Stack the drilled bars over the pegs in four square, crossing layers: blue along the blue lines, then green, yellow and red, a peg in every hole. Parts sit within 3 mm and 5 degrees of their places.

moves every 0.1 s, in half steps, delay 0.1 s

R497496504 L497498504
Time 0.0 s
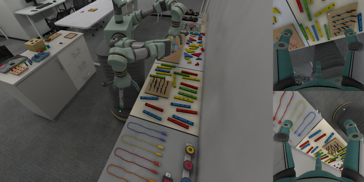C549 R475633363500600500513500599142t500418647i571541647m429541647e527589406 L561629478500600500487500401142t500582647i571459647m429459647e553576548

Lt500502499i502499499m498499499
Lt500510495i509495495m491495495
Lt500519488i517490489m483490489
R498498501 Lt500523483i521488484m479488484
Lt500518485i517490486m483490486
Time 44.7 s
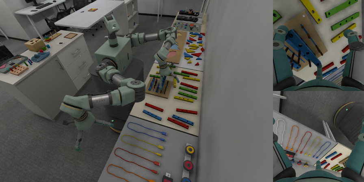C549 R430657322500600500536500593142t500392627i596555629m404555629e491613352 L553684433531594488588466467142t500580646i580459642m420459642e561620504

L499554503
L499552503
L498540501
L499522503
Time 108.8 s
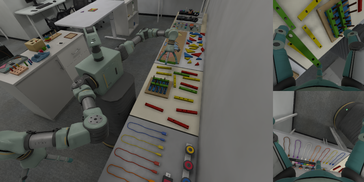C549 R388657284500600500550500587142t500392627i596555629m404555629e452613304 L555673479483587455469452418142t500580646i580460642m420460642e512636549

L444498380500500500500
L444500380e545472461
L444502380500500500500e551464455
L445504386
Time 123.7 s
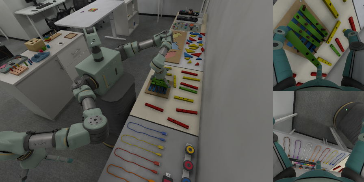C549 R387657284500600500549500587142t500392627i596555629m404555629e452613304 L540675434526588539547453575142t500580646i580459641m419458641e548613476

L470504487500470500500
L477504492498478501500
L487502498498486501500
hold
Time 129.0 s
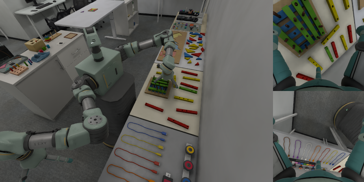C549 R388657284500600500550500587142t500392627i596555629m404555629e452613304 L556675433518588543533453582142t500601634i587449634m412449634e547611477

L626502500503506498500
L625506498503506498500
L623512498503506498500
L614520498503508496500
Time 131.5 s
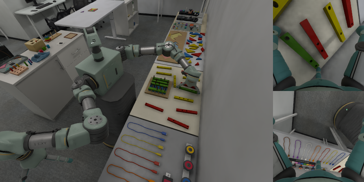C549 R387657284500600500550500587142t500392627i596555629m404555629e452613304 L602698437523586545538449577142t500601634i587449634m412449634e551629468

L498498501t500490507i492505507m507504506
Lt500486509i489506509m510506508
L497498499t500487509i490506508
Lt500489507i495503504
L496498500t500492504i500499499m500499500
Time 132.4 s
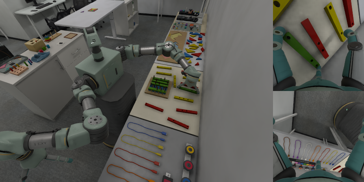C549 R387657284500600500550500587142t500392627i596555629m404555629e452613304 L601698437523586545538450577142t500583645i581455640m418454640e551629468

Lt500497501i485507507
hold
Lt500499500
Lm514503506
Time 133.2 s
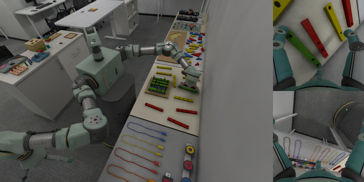C549 R388657284500600500549500587142t500392627i596555629m404555629e452613304 L601696437523586545538449577142t500580646i580459642m419458641e551626468

L491404500500518500500
L486410499498528501500
L480432497499538503500
L480452497501542502500
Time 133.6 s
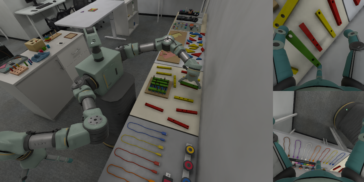C549 R387657284500600500549500587142t500392627i596555629m404555629e452613304 L600680436528586542548450572142t500580646i580459642m419458641e549615474

L479468496500544500500
L479478496500544500500
L476484495498544501500
L476488495498544501500
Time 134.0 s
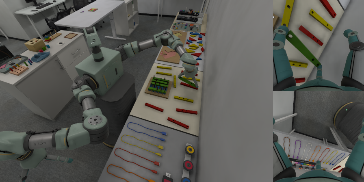C549 R387657284500600500550500587142t500392627i596555629m404555629e452613304 L596674435538586533566450556142t500580646i580459642m419458641e547611481

L475492493498544501500
L474496494500546500500
L474498494500544500500
L473498492500544500500
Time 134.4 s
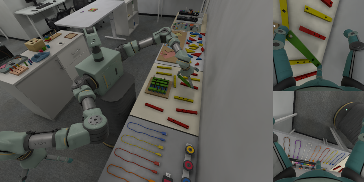C549 R387657284500600500550500587142t500392627i596555629m404555629e452613304 L592673433546587520579450535142t500580646i580459642m419458641e546611489

L472498491498544501500
L470498492499544503500
L468498493499544503500
L467498491500544500500
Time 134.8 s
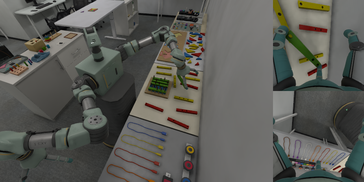C549 R387657284500600500549500587142t500392627i596555629m404555629e452613304 L587673430549587506586451511142t500580646i580459642m419459641e545612496

L467498491500544500500
L467496491500546500500
L467496491500546500500
L466498492498544501500
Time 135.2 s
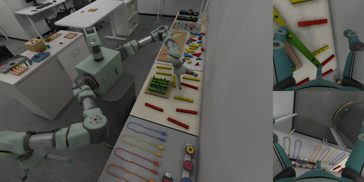C549 R387657284500600500550500587142t500392627i596555629m404555629e452613304 L581673428549587493586451486142t500580646i580459642m419459641e543614503

L463498491498544501500
L461498492501544502500
L461498492501544502500
L461498492501544502500
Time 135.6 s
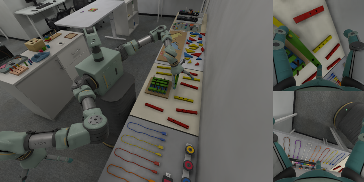C549 R388657284500600500550500587142t500392627i596555629m404555629e452613304 L575673426544587479579451462142t500580646i580459642m419459641e542616509

L459498493498544501500
L458498494500544500500
L459500496500544500500
L459500496500546500500
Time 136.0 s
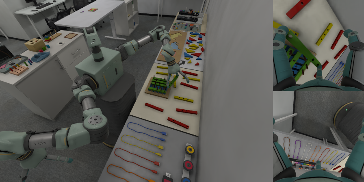C549 R388657284500600500549500587142t500392627i596555629m404555629e452613304 L567673424537587468565451442142t500580646i580459642m419459641e540618513

L457500497500546500500
L457498497501544502500e493502516
L455498498501544502500e493500513
L455498498501544502500
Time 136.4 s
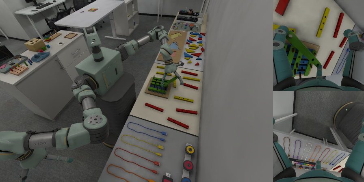C549 R388657284500600500550500587142t500392627i596555629m404555629e452613304 L559674423526588459546452425142t500580646i580459642m419459641e538619517

L453500499498544501500
L453500499498544501500
L453500501500544500500
L453500501500546500500
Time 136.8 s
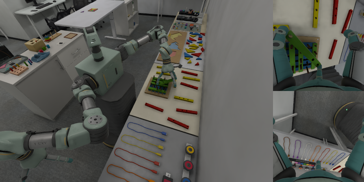C549 R388657284500600500549500587142t500392627i596555629m404555629e452613304 L551674422513588454523452415142t500580646i580459642m419459641e537620520

L454500503500546500500
L454502503501544502500
L455502505500544500500
L453502506500544500500
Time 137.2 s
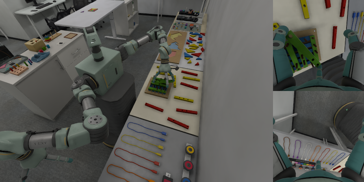C549 R388657284500600500550500587142t500392627i596555629m404555629e452613304 L542675422499588452498452412142t500580646i580459642m419459641e537622521

L456504507500542500500
L458506507501540502500e503496494
L466506505501532502500
L475504505500524500500
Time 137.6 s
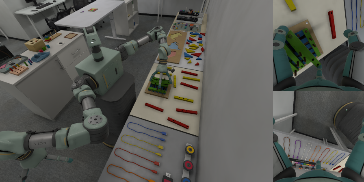C549 R388657284500600500550500587142t500392627i596555629m404555629e452613304 L533676423485588455473452416142t500580646i580459642m419459641e537622520

L484502504
L493500504500506500500
L497498502
hold
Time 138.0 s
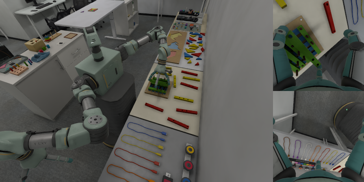C549 R388657284500600500550500587142t500392627i596555629m404555629e452613304 L531677423483588456468452418142t500580646i580459642m419459641e537622520

hold
hold
hold
hold
L498498501
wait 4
L497506499502500499500
L496516497502498499500
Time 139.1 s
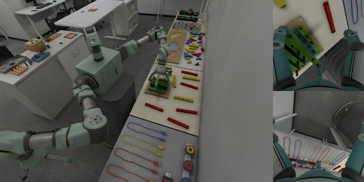C549 R388657284500600500549500587142t500392627i596555629m404555629e452613304 L531677423483588456468453418142t500580646i580459642m419459641e538622520

L496522497
L497520499
L498520501500500500500
L498524501
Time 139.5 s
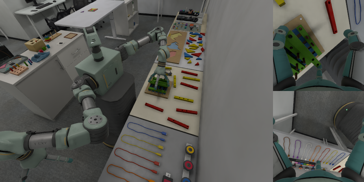C549 R388657284500600500549500587142t500392627i596555629m404555629e452613304 L531682423483588456469453417142t500580646i580459642m419459641e538623519

L498536501
L498542501
L499542503
L499532503
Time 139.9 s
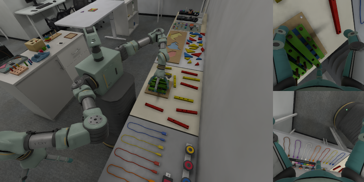C549 R388657284500600500550500587142t500392627i596555629m404555629e452613304 L531689423483588456469453417142t500580646i580459642m419459641e539627518

L499518503
hold
hold
hold
hold
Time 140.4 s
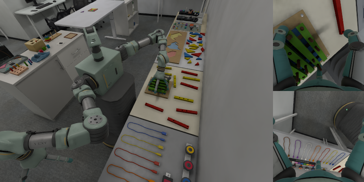C549 R388657284500600500550500587142t500392627i596555629m404555629e452613304 L531691423483588456469453417142t500580646i580460642m419459641e539628518

hold
L497498499t500501500i487504506m513504506
Lt500507497i493500502m506500502
L496498497t500516492i503495497m497495497
Lt500519489i508492493m493492493
L496498497i508491492m493492493
L499494498i505493494m495494495
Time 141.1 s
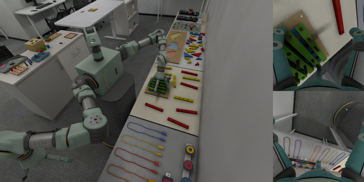C549 R388657284500600500550500587142t500392627i596555629m404555629e452613304 L531691422483588456469453417142t500597637i585454638m415453637e540628518

L497480499t500502498i502496497m498497498
L498462501i500499500m500499500
L498442501
L504430500
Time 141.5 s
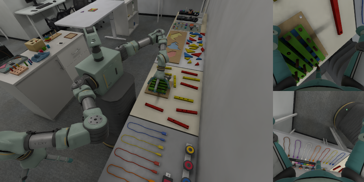C549 R388657284500600500549500587142t500392627i596555629m404555629e452613304 L530687422483588456469453417142t500601634i588449634m412449634e539626518

L524434489e501466486
L549448477
L580466462498498501500
L602478454
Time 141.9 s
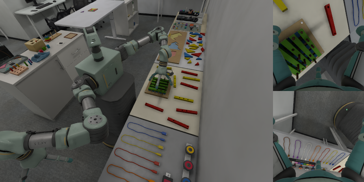C549 R387657284500600500550500587142t500392627i596555629m404555629e452613304 L536676419483588456469453417142t500601634i588449634m412449634e540621514

L616488449
L617496448497498499500
L616504449
L614510450497498499500e526508416
